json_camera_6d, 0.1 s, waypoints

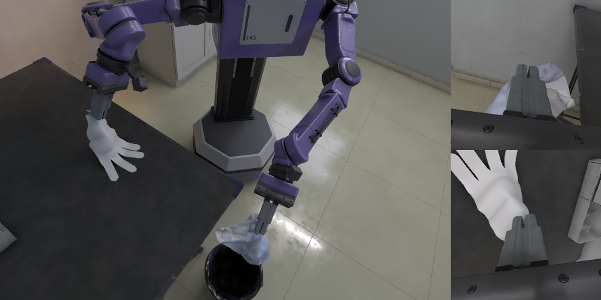R -314 -92 607, -47 77 43, -26 35 -90, 3. L 82 183 574, -42 87 -27, -91 -38 17, 2. Camera 1342, 9 -57 -82
{"right": {"position": [-0.314, -0.092, 0.607], "rotation": [0.847, 0.531, -0.033, -0.256, 0.353, -0.900], "gripper": 0.003}, "left": {"position": [0.082, 0.183, 0.574], "rotation": [-0.043, -0.317, -0.948, -0.908, -0.383, 0.169], "gripper": 0.002}}

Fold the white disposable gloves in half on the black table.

{"right": {"position": [-0.360, -0.123, 0.661], "rotation": [0.832, 0.472, -0.290, -0.430, 0.220, -0.876], "gripper": 0.004}, "left": {"position": [0.083, 0.183, 0.574], "rotation": [-0.042, -0.317, -0.947, -0.908, -0.383, 0.169], "gripper": 0.003}}
